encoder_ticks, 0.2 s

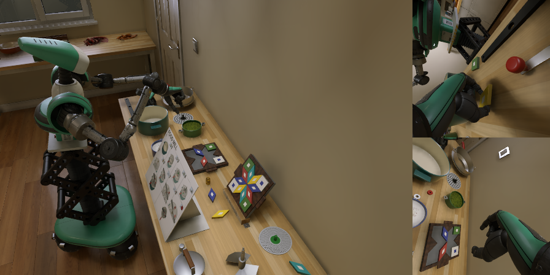R joints 66 56 -20 105 73 -91 -33, 542 -306 316, 37 -26 -89, 57 82 0, 28, tips 15 17 125, 15 77 126, 6 44 74, -10 40 66, -21 39 59. L joints 56 42 -44 73 101 -106 -141, 487 220 22, 18 -42 -89, 92 39 0, 17, tips 15 -25 124, 16 -69 125, 6 -44 68, -10 -40 61, -21 -40 55. Torso joints 236. Base. Camera 239 -1562 1073, 27 76 -59, 94 -34 -2
2799,2683,1826,3243,2884,1013,1674,28,15,17,125,15,77,126,6,44,74,-10,40,66,-21,39,59,2681,2531,1550,2883,3199,842,445,17,15,-25,124,16,-69,125,6,-44,68,-10,-40,61,-21,-40,55,236,0,0,2048

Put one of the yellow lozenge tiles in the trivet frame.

2799,2683,1826,3243,2884,1013,1674,28,15,17,125,15,77,126,6,44,74,-10,40,66,-22,39,59,2691,2536,1558,2897,3209,829,465,2,16,-39,120,17,-54,121,6,-44,66,-10,-40,58,-21,-40,53,236,0,0,2048
